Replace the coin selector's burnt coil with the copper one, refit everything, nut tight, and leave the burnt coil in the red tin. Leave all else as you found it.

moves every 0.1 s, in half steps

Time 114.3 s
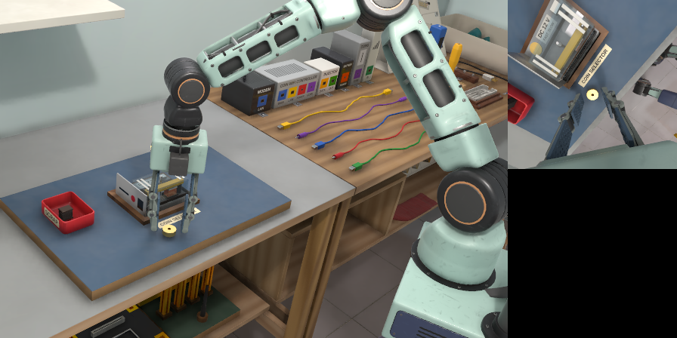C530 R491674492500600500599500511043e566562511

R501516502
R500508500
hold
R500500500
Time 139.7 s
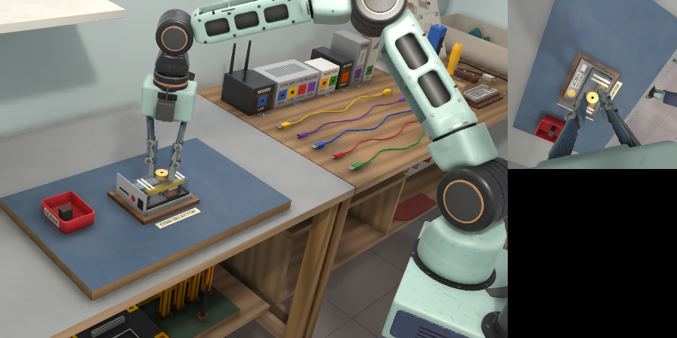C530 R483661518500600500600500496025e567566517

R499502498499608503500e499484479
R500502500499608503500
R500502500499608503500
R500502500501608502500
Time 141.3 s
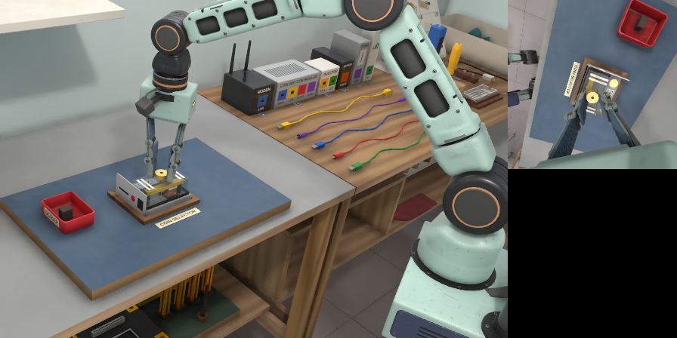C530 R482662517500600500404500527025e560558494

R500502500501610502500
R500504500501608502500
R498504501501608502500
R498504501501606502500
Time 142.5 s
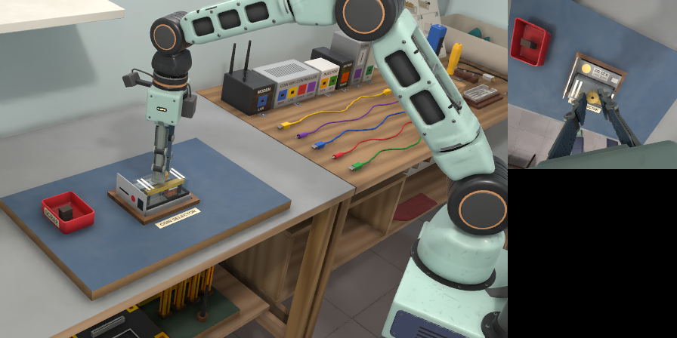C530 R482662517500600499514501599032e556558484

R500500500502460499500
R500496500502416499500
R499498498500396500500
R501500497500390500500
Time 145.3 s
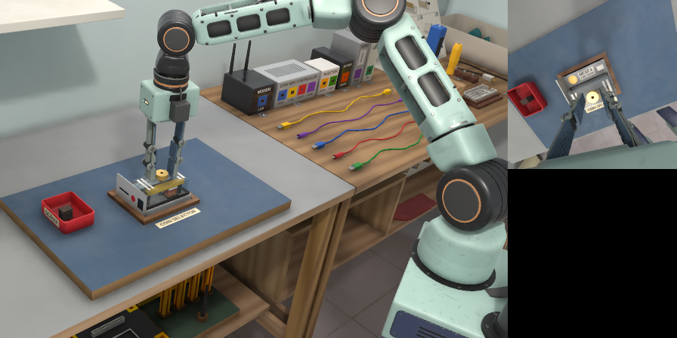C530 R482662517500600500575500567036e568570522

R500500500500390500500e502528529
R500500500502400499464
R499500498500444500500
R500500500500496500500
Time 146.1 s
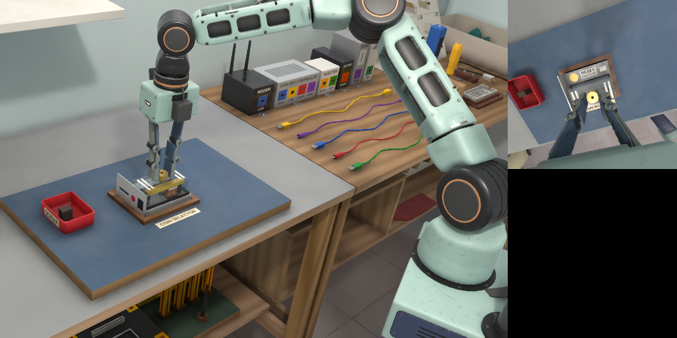C530 R483662518500600500580500560024e568571522

R500502500498604501500
R500502500498606501500
R500502500498604501500
R500502500499606503500
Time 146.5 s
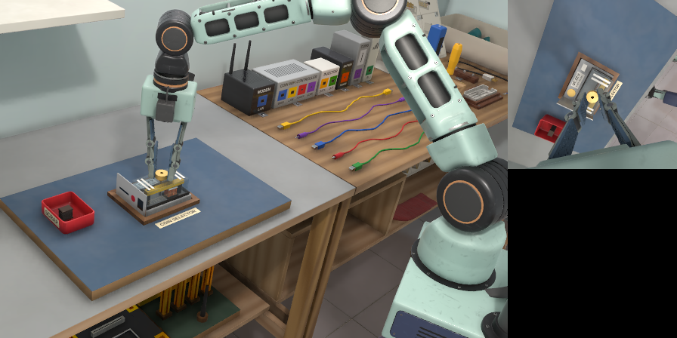C530 R483662518500600500599500487024e567567517

R500502500499608503500
R500502500499608503500e499484479
R500502500500610500500
R500502500500602500500
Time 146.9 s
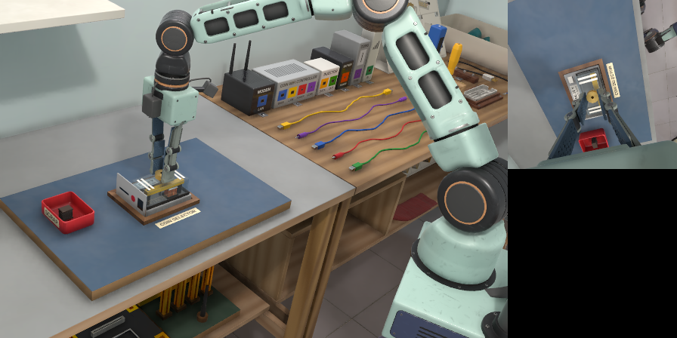C530 R483662517500600500562500421026e566563512

R500502500500568500500
hold
hold
hold
R501502502500504500511
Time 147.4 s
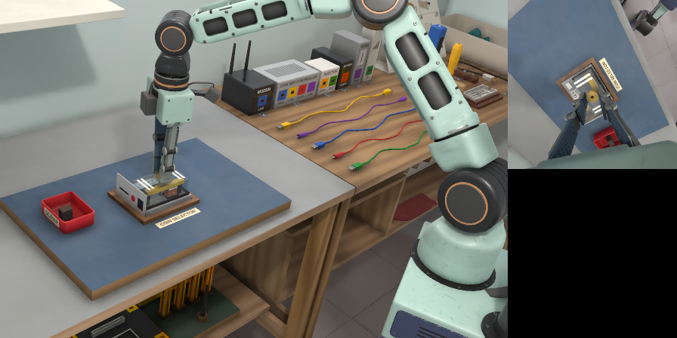C530 R483662517500600500546500411025e565562510

hold
hold
hold
R499488498500502500540
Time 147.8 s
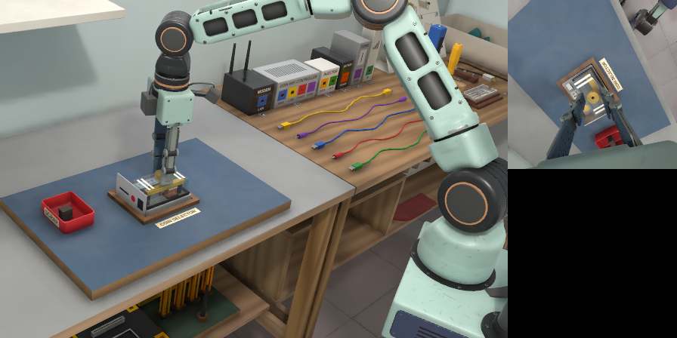C530 R483662518500600500545500411036e565562510

R499470498500502500540
R504450499503500507540
R509438496506500517536
R524428491510500526500
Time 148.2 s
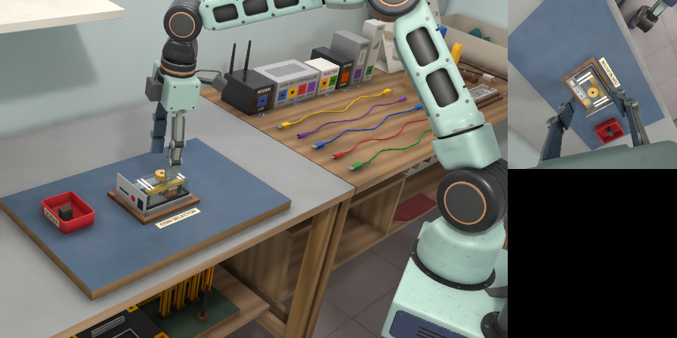C530 R484652517494600502544505410082e571556507

R541428485509500531500
R561434479510500533500
R569446474511498534500
R569462472512498532500
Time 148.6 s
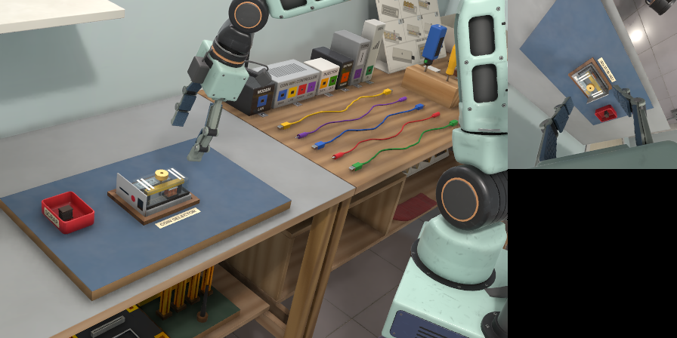C530 R495638513469594511540524412090e597538489

R558478478510500526500
R538490488507500519500
hold
R503500501
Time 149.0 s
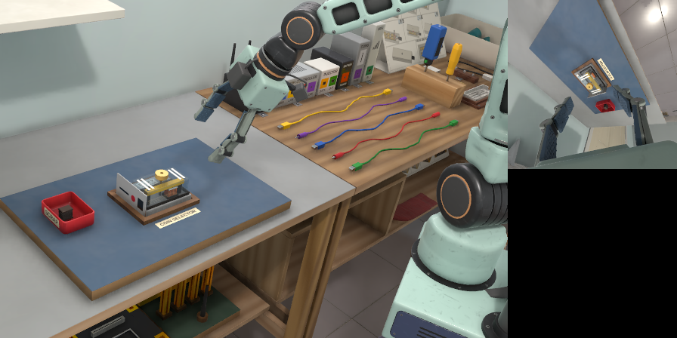C530 R504635509455588517536535414090e608533471

hold
hold
hold
hold
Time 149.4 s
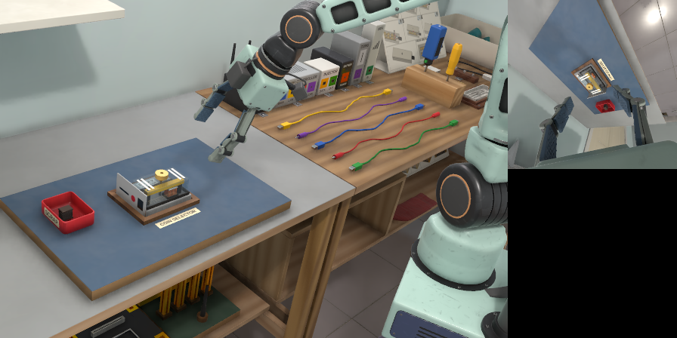C530 R504635510456588516536534413090e608533471

hold
hold
hold
hold
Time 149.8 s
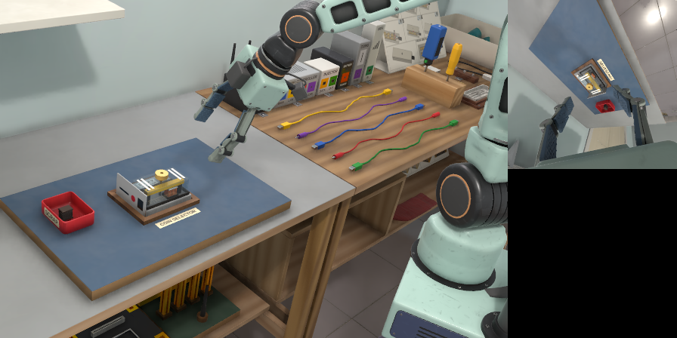C530 R504635510456588516536534413090e608533471

hold
hold
hold
hold
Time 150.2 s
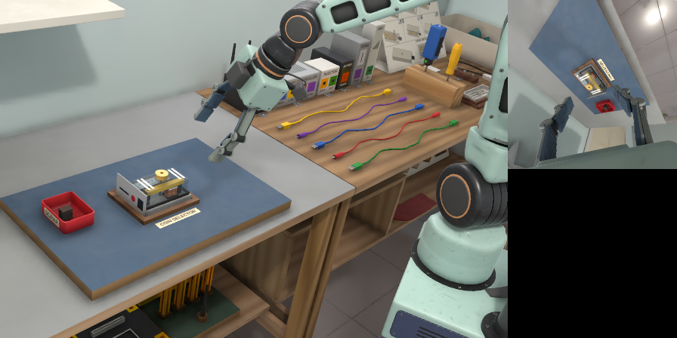C530 R504635510456588516536534413090e608533471

done
